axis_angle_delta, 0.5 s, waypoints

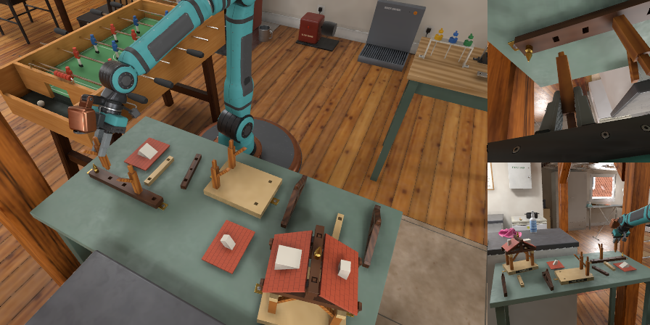R 692 90 146, 61 17 -77, -26 97 1, 17. Camera 880 903 825, -49 -50 -71, -72 70 0

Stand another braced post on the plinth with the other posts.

position: -5.9 9.1 7.4; rotation: -0.01 -0.01 -1.00 22.6; gripper: 0.0
